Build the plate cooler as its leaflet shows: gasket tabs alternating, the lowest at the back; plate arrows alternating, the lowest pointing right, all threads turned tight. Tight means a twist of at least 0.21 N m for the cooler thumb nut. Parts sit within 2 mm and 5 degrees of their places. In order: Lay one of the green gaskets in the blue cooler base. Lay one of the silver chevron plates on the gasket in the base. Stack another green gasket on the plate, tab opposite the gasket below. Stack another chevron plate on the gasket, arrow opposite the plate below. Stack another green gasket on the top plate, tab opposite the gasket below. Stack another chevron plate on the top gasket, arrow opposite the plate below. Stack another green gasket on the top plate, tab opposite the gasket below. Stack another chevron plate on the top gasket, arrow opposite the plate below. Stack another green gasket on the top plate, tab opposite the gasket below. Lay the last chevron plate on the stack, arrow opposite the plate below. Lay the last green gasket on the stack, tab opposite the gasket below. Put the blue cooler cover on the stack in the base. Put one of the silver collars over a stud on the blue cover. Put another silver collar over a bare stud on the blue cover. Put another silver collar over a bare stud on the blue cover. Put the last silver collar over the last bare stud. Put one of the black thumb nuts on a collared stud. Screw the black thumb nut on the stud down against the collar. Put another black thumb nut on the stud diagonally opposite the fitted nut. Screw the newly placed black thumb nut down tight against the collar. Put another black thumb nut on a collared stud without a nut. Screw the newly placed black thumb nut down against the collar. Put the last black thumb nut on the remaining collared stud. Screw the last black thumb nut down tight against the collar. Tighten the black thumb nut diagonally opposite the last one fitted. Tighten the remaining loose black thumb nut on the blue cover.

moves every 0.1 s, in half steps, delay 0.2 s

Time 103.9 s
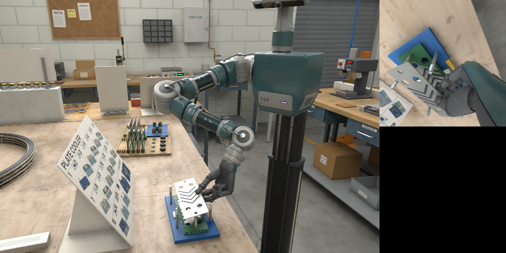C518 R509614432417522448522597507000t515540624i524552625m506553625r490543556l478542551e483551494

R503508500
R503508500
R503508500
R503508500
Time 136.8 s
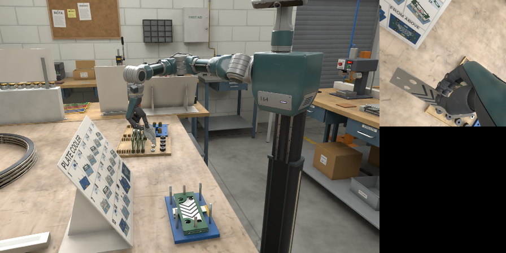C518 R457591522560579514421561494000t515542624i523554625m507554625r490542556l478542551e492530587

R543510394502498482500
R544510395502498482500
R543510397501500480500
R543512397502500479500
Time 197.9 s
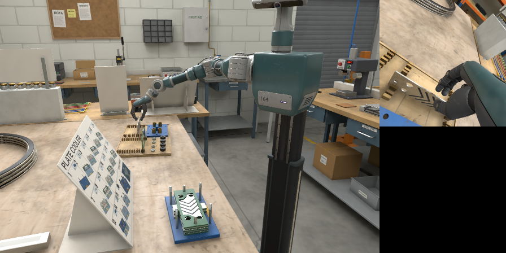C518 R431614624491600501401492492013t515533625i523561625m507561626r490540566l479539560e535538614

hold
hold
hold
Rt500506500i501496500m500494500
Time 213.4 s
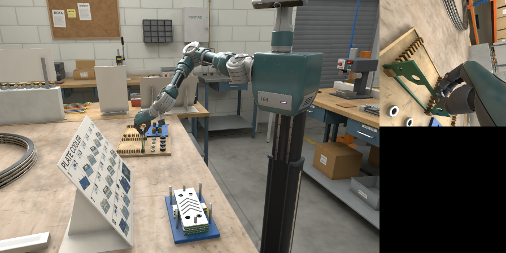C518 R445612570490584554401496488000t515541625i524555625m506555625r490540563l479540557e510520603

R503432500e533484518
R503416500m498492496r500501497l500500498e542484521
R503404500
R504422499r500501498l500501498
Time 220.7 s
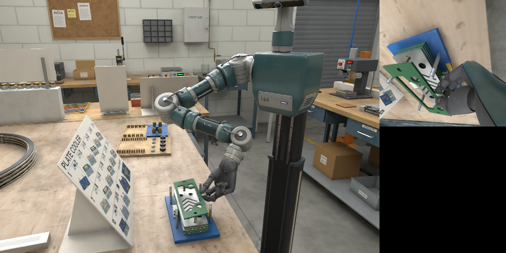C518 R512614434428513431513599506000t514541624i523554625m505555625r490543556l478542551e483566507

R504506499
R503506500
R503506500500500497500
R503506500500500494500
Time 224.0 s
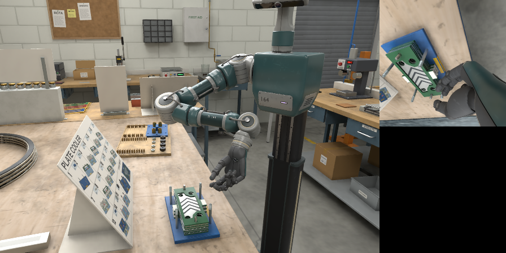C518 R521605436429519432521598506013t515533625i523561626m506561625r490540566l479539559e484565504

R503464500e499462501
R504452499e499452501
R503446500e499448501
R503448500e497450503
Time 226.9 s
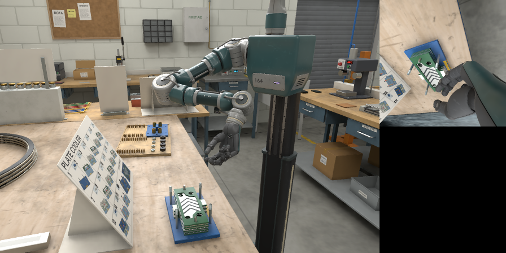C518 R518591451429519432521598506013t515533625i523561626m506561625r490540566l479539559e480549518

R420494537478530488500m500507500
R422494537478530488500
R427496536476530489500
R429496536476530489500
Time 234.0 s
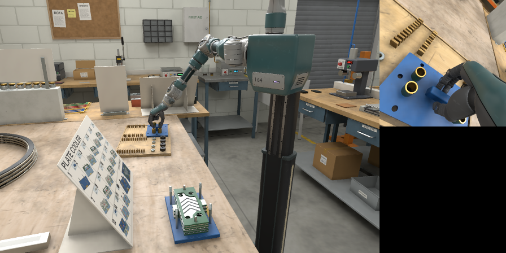C518 R457625627500600502400501492020t515530625i523565626m506566625r490540566l479539559e531512629

Rt500501499i500499499m500495500
R500500497t500507497i499495498m500498498
Rt501518493i499491496m499494496r500501498l500500498
Rt503527489i498486495m499490494r500500497
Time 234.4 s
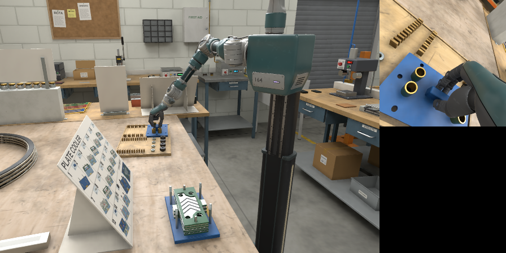C518 R456625627500600502400500492013t515533625i524561626m507561626r490540566l479539559e531512629

Rt503529488i498486495m499488495l501500497
R500496497i497486495r500500497
R500486497r500500497l501501497
R500472497
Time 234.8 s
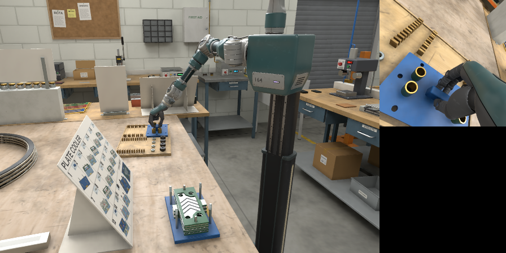C518 R457625627500600501400501492010t515535624i524560625m506561624r490540564l479539557e531512629

R500446497i498485495r500500497l500500498
R502430496l500500498
R504440496
Ri497485494r500501497l500501498
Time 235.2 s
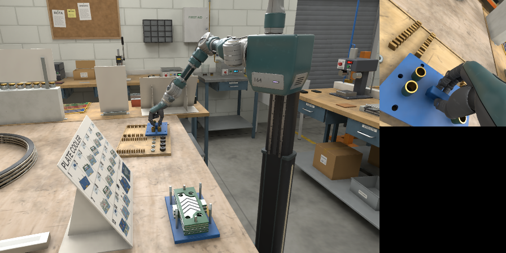C518 R456620627501600502400501492010t515535624i523561626m506561625r490540561l479540554e531507629

R500490497
hold
R499494490
R500488450r500502499l500501499
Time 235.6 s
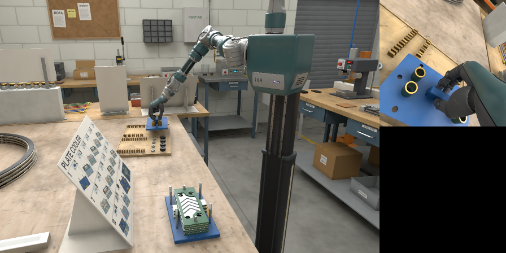C518 R457613627500600502400501493010t515535624i523560626m506561625r490541557l478541552e532501628

R500482407500498500500
R501480381
R501482378500498500500
R502484383499498501500
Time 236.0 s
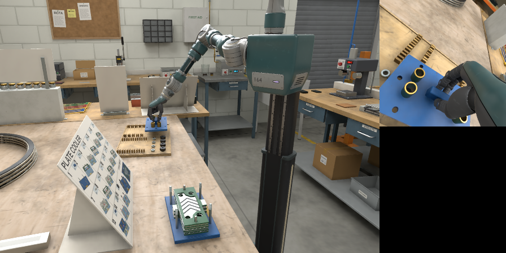C518 R456612618500600502400500492010t515535624i523560626m506561625r490542556l478541551e529498627

R507484384497498500500e455496479
R511484386497498500500e454498477
R514484383
R514482383500498500500
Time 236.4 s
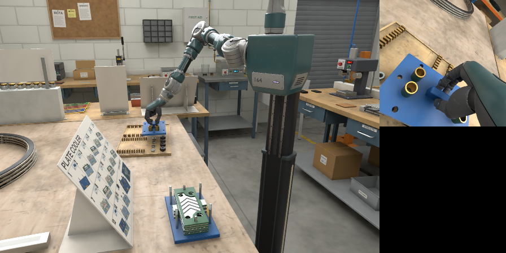C518 R456609594500600501400500491010t515535624i523560626m506561625r490543556l478542551e522495623

R515484384500496500500
R518484385
R519484386497498500500
R522484386
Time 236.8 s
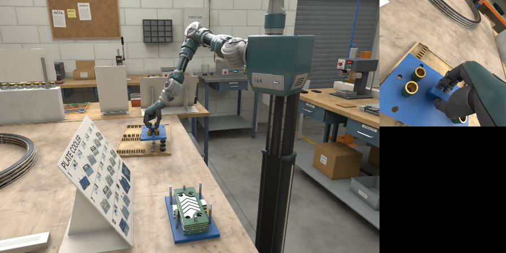C518 R458607570500600501401500489010t515535624i523560626m506561625r490543556l478542551e512497619

R522486386497498500500
R526486385
R526484385499498501500
R528484386499498501500
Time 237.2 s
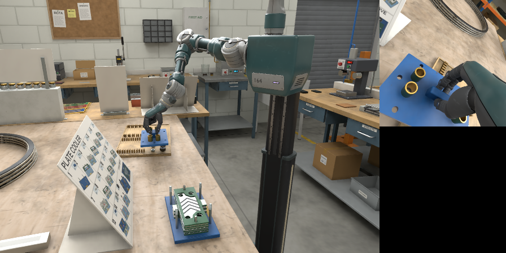C518 R462605546500600500401500488010t515535624i523560626m506561625r490543556l478542551e501507614

R529486388
R533486389499498499500
R533486389e446558416
R533486389499498501500e449554405
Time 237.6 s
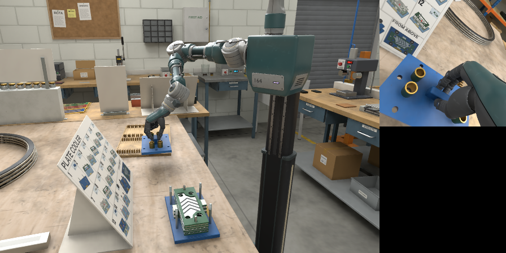C518 R467603523499600499401499487010t515535624i523560626m506561625r490543556l478542551e488521602

R535486388499498501500
R539488389
R539488392497498500500
R542488392
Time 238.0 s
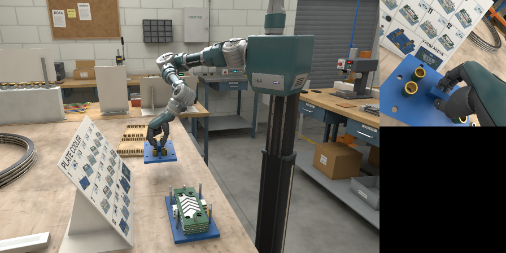C518 R473602500499600498401499486010t515535624i523560626m506561625r490543556l478542551e477533581

R542488392499498501500t504527489m500487494e488534385
R545488393e494526382
R545488393499498501500e502522385
R547490395e512522387
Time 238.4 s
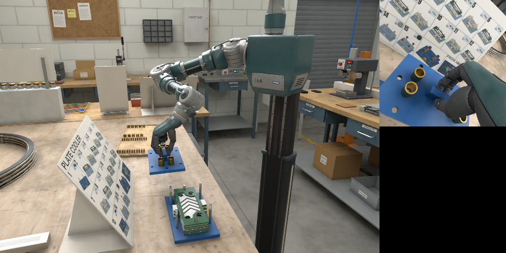C518 R480601477499600498401499485010t515535624i523560626m506561625r490543556l478542551e473543557

R550490396497498500500e519518392
R553490398e526514393
R553490398497498500500e533510395
R553492404e537508402
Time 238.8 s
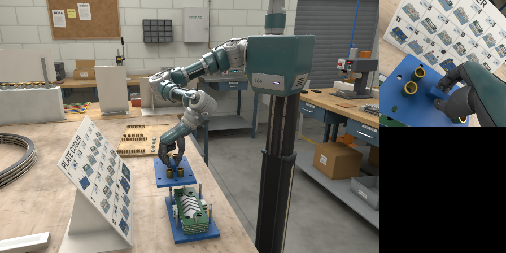C518 R489600455499600497401498484010t515535625i523560626m507561625r490543556l478542551e476548533

R549496415499498501500e538506415
R536504445499498501500e529506446
R519512474e518508475
R506510495e506506495
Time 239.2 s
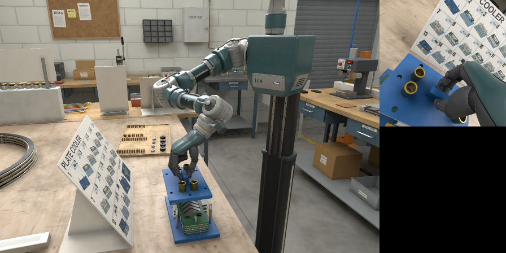C518 R499600435499600496402498483010t515535625i523560626m507561625r490543556l478542551e483550513

Re501500499
hold
hold
hold
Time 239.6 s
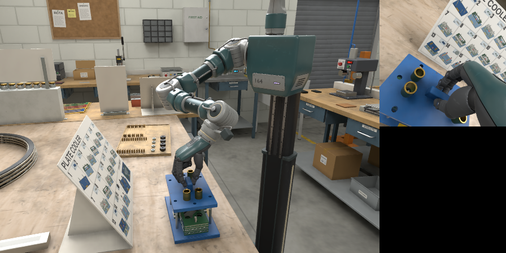C518 R501603431498600496402498482010t515535625i523560626m507561625r490543556l478542551e486552509

hold
R506494503
hold
hold
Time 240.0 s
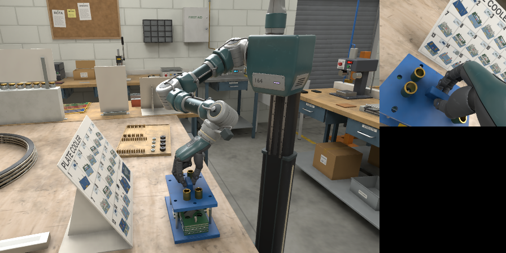C518 R501603431498600496402498482010t515535625i523560626m507561625r490543556l478542551e486552509

hold
R503500500501500499500
R504506502503498500500
R504510502503498500500
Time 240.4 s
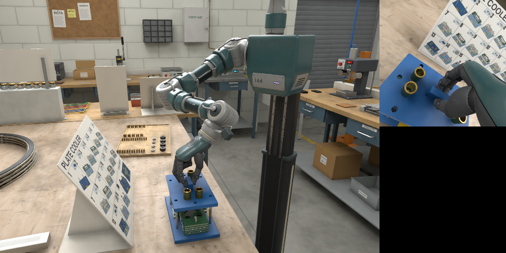C518 R501603431498600496402498482010t515535625i523560626m507561625r490543556l478542551e486552510

R503508503503498500500
R501508501
R501506501
R503506500
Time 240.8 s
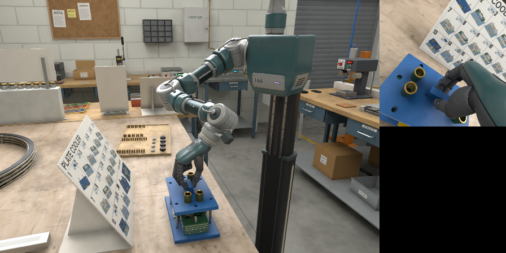C518 R502606432499600498402499481010t515535625i523560626m507561625r490543556l478542551e486553510

R503508500
hold
hold
hold
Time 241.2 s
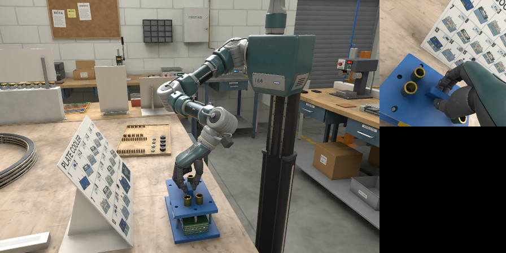C518 R501608432499600498402499481010t515535625i523560626m507561625r490543556l478542551e487554510

R506502500501500501500
R504510499
R503518500501500501500
R503518500
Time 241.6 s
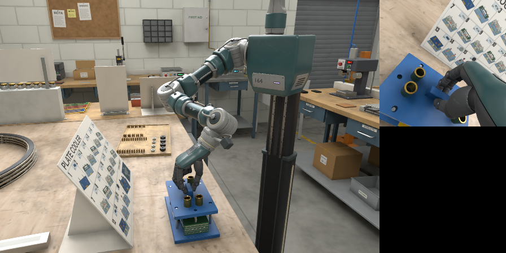C518 R501609431499600498402498481010t515535625i523560626m507561625r490543556l478542551e487554510

R504516502e503504497
R503510500e502500496
Re500498497
hold
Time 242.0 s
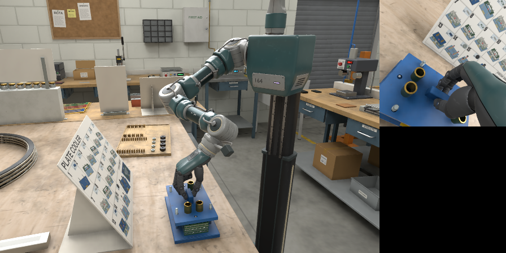C518 R502614431498600499402498480010t516535625i523560626m507561625r490543556l478542551e488556510

hold
R503500500t502514495i499492497m499494497
Rt499500500i500499500m500499500
Rt500499500i500501500m500501500
Rt500499500i500502500m500502500
Rt500499500i500502500m500502500
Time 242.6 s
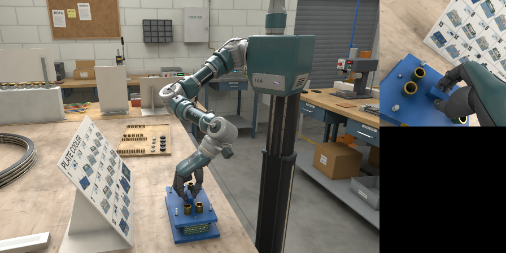C518 R501615431498600499402498480012t515534625i524561626m507561625r490543556l478542551e488556509

Rt500498500i500503500m500503500
Rt500492499i500506500m500506500r500500503l500499503
Rt500494500i500504500m500504500r500499504
Rt500496500r500497504l501498506
Rr500498505
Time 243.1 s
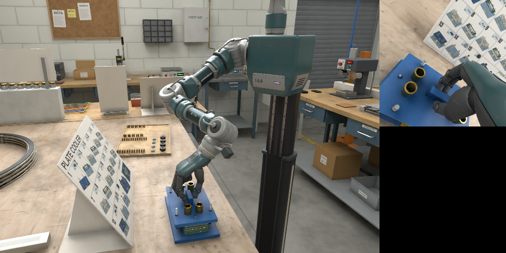C518 R501615431498600499402498480023t515528625i524566626m507567625r490542558l478541552e488556509

R503488503m499500500r500499505l500500503
R503466503l500500502
R500450503l500500502
R497448506r500500502
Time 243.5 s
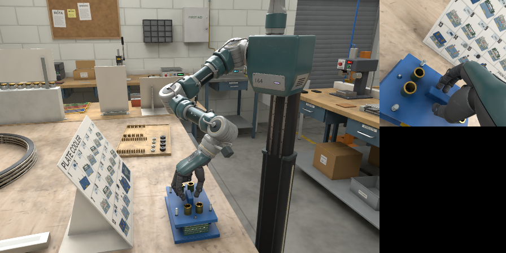C518 R502613432498600499402498480026t515526625i524567626m506568625r490540564l478540557e488556510

R482458522501494501500e474476525
R459472547501486501500e456470561
R440482573500482500500e446468594
R433486587500480500500e448468614
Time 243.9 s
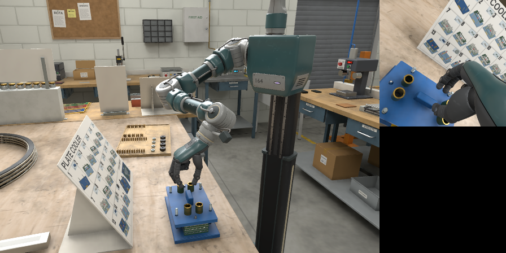C518 R497604436498600499403497476026t515526625i524567626m506568625r490540566l478539559e482550515

R436484593500478500500e458468625
R442482593500478500500e467464629
R446480594500480500500e479460629
R449478597501480501500e490456633
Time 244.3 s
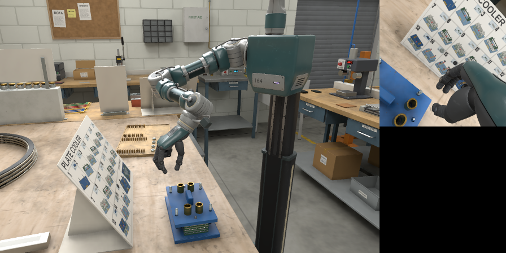C518 R485601453498600499407498464026t515526625i524567626m506568625r490540566l478539559e474545534

R451478600501480501500e501452636
R454480600500480500500e514450635
R457484603500482500500e527450634
R461486605500482500500e540448630
